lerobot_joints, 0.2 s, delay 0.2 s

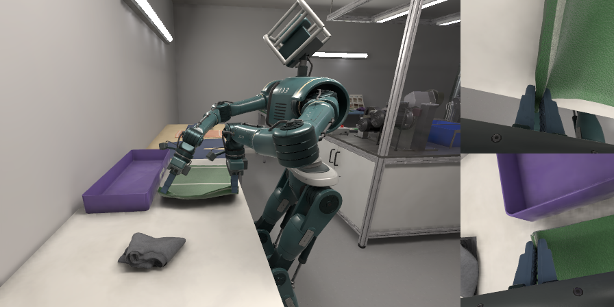R joints 79 -11 -98 57 57 -54 85, 569 175 915, 49 28 -82, 0 -95 -32, 4. L joints 74 56 -91 131 74 -85 77, 323 189 915, -1 -1 -100, 1 -100 1, 8. Torso joints 432. Base. Camera 426 918 1276, -11 -95 -30, -99 11 1
{"right_j1.pos": 78.7, "right_j2.pos": -10.6, "right_j3.pos": -97.9, "right_j4.pos": 57.4, "right_j5.pos": 57.4, "right_j6.pos": -54.2, "right_j7.pos": 84.9, "right_grip.pos": 4, "left_j1.pos": 74.0, "left_j2.pos": 55.8, "left_j3.pos": -91.2, "left_j4.pos": 130.9, "left_j5.pos": 74.2, "left_j6.pos": -84.9, "left_j7.pos": 76.5, "left_grip.pos": 8, "t1.pos": 431.9, "forward.pos": 0.0, "left.pos": 0.0, "turn_left.pos": 0.0}

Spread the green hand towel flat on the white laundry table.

{"right_j1.pos": 72.0, "right_j2.pos": -20.3, "right_j3.pos": -96.6, "right_j4.pos": 41.4, "right_j5.pos": 55.5, "right_j6.pos": -44.9, "right_j7.pos": 82.1, "right_grip.pos": 0, "left_j1.pos": 69.7, "left_j2.pos": 65.8, "left_j3.pos": -93.1, "left_j4.pos": 129.2, "left_j5.pos": 70.0, "left_j6.pos": -78.7, "left_j7.pos": 66.3, "left_grip.pos": 4, "t1.pos": 432.0, "forward.pos": -0.1, "left.pos": 0.0, "turn_left.pos": 0.0}
